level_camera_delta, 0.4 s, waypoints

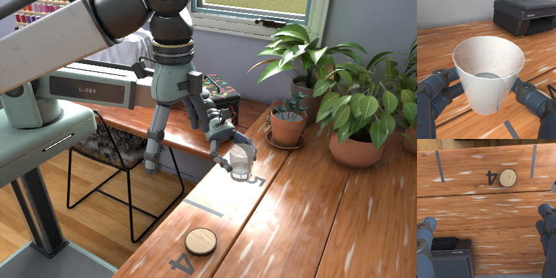R -51 307 470, 0 100 0, 50 0 87, 126, tips 0 -75 146, 12 74 147, -12 74 147. L 86 525 702, 46 38 -80, -87 0 -50, 55, tips 0 37 145, 12 -36 146, -12 -34 147. Camera 688, 0 54 84, 100 0 0

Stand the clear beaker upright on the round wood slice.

R500500500 L413548393500549501486t500484497i500513498m500513498
